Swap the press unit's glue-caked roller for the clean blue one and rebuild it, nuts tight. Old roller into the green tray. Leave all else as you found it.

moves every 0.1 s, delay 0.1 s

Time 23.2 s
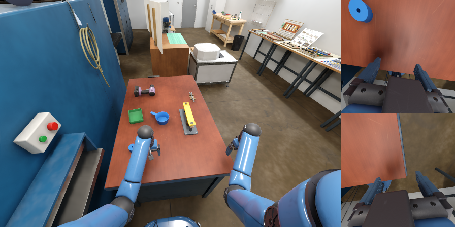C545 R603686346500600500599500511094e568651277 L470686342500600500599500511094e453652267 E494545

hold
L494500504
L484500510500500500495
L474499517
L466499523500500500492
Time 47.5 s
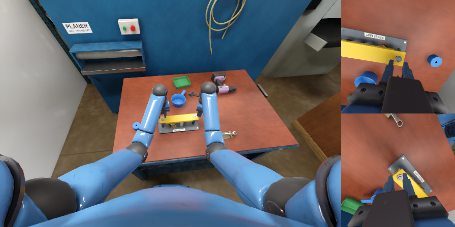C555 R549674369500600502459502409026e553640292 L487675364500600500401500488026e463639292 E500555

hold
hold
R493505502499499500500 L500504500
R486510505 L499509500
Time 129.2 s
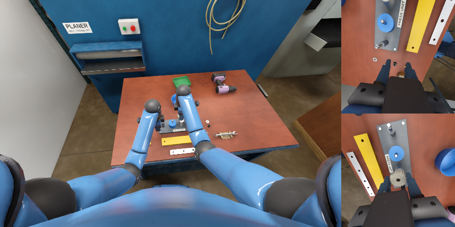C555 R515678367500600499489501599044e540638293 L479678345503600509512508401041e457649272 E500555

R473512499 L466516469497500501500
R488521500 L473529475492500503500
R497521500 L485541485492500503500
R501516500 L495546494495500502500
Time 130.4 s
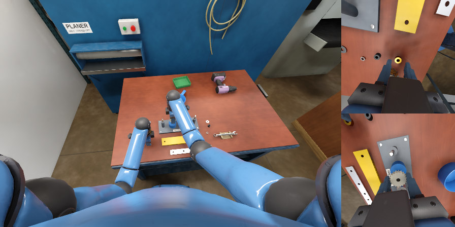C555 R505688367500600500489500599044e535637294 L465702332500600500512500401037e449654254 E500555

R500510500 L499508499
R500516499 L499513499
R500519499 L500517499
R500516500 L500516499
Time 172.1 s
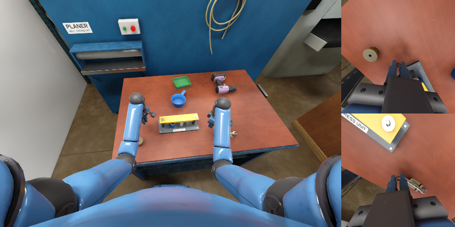C555 R568682353501600503557498582012e559649276 L458682360500600501555499584012e451646282 E500555

R481486516503461498500 L532486506500463499500
R477496518499455498500 L538496507498455499500
R476500518497452499500 L540499507498452499500
R477500518496452499500 L539500507499453499500
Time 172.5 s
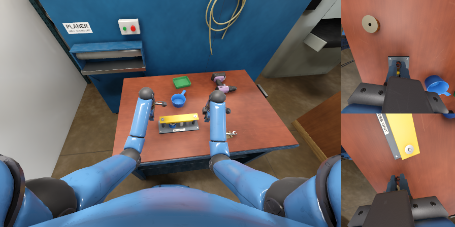C555 R559677361500600504498496600012e557646282 L472677362500600501497499600012e456643287 E500555

R477500518497452499500 L534500506499459500500
R477499517498453500500 L527500504500467500500
R479499515499458500500 L516504502501480499500
R482500513500464500500 L507508500500491499500
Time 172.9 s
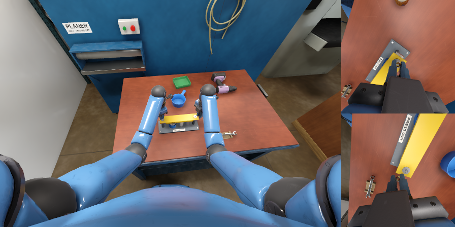C555 R548677368500600499432500573012e553641291 L486677364500600500444500583012e462640291 E500555

R489504508501477500500 L502506500500496500500
R495507503501490500500
R499506501
hold
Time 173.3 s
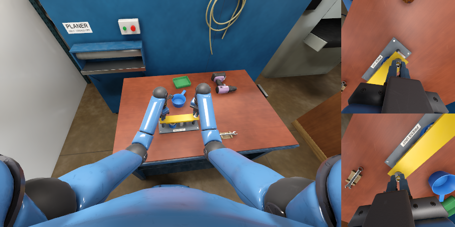C555 R544679371500600500413500550012e551639294 L487680365500600500440500580012e463639291 E500555

hold
R500499499500500500500
hold
R500502500 L500502499
R500505500 L500505500
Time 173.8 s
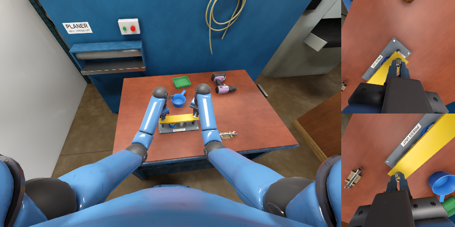C555 R544680371500600500413500550012e551640294 L487679365500600500440500580012e463640291 E500555

R500506500 L500506500
R500505500 L500505500
hold
R500501499
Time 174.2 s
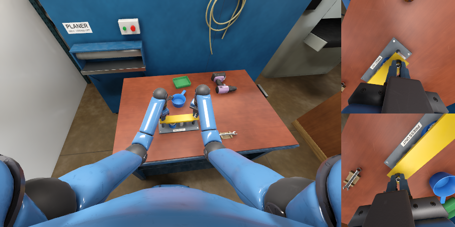C555 R544682371500600500413500550012e551640293 L487682365500600500440500580012e463640291 E500555

hold
hold
R500500499500524500500 L500501500500525500500
R500500499500548500500 L500501500500549500500
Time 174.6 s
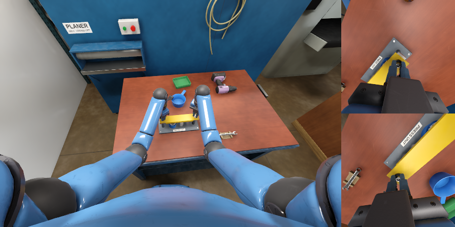C555 R544682371500600500416500555012e551640293 L487682365500600500444500583012e463640291 E500555

R500500499500556500500 L500501500500556500500
R500500500500557500500 L500501500500557500500
R500500500500557500500 L500501500500557500500
R500500500500557500500 L500501500500557500500
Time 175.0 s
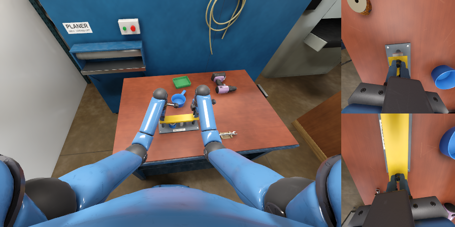C555 R544682372500600500486500599012e551640294 L487682365500600500526500597012e463640291 E500555

R500500500500556500500 L500501500500557500500
R500500500500556500500 L500501500500557500500
R500500500500557500500 L500501501499557500500
R500500500500556500500 L500501501499557500500
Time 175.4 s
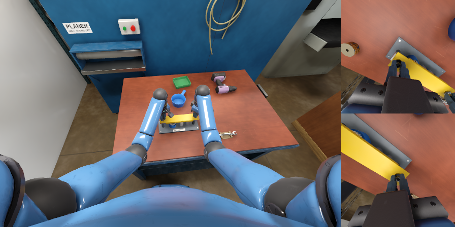C555 R544682371500600500567500574012e551640294 L487682365500600500591500542012e463640290 E500555

R500500500500556500500 L500501501500557500500
R500500500500557500500 L501501501500557500500
R500500500500557500500 L501501501500557500500
R500500500500556500500 L501501501500557499500
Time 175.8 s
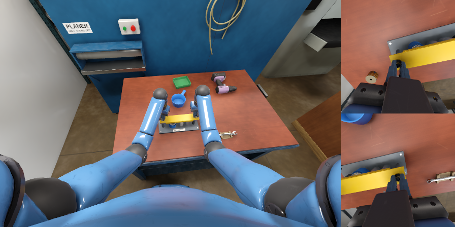C555 R544682372500600500600500496012e551640294 L487682365500600499591500458012e463640291 E500555

R501500500500556500500 L501501501500557499500
R501500500500557500500 L501501500501557500500
R501500500500557500500 L501501500501558500500
R501500500500557500500 L501501500500558500500
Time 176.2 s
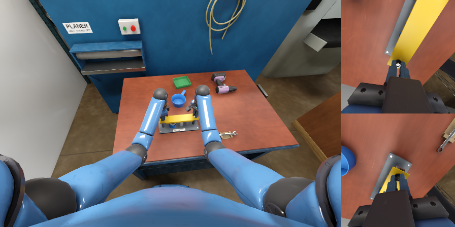C555 R544682371500600500562500421012e551640294 L487682365500600500526500403012e463640291 E500555

R501500500500557500500 L501501500500557500500
R501500500500557500500 L501501500500557500500
R501500500500557500500 L501501500500557500500
R501500500500556500500 L501501500500557500500
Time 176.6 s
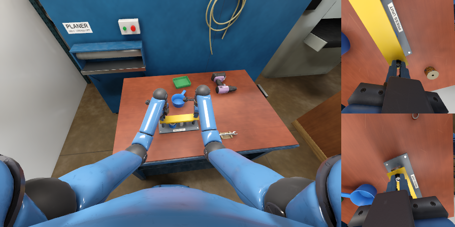C555 R544682371500600500479500402012e551640294 L487682365500600500442500418012e463640291 E500555

R501500500500556500500 L501501500500557500500
R501500499500553499510 L501501499499553500510
R501500499500533499508 L501501499499533500508
R501500499500511500500 L501501499500511500500
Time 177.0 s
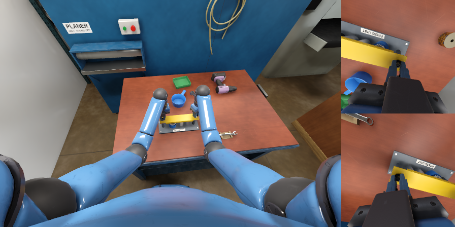C555 R544682371500600500415500447012e551640293 L487682365500600500401500484012e463640290 E500555

L501501499500502500500
L500499500
hold
hold
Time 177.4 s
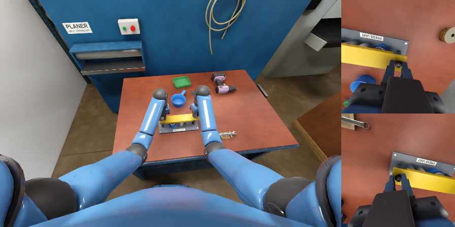C555 R544682371500600500413500450020e551640293 L487682365500600500401500488022e463640291 E500555

hold
hold
hold
hold
R500500500500476500500 L500500499500476500500
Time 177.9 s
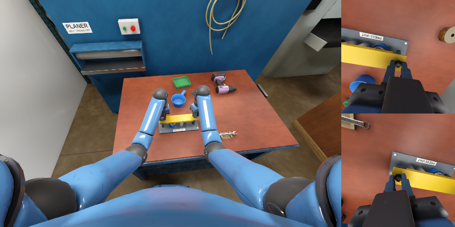C555 R544682371500600500413500450020e551640293 L487682365500600500401500488020e463640291 E500555

R500500500500451500500 L500500500500452500500
R499499500500444500500 L500500500500444500500
R499499500500444500500 L500499500500443500500
R500500500500444500500 L500499499500444500500
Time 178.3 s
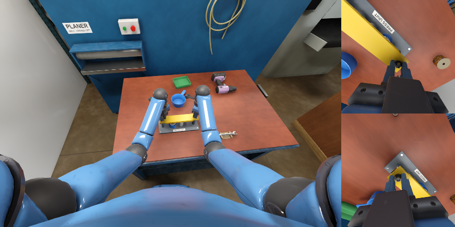C555 R544682371500600500465500406020e551640293 L487682365500600500431500427020e463640291 E500555

R500500500500443500500 L500499500500444500500
R500499500500443500500 L500500500500443500500
R500499499500444500500 L500500500500443500500
R500500499500443500500 L500500499500443500500
